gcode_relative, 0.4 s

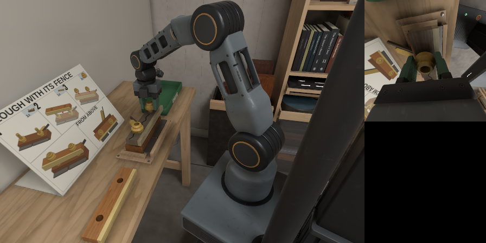R 509 -69 129, -1 0 -100, -93 -36 1, 42. Base. Camera -30 461 580, 47 -66 -59, -82 -57 -2

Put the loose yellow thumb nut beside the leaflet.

G91 G1 X0.0 Y0.6 Z4.0 A0.3 B-0.3 C42.7 S29.5
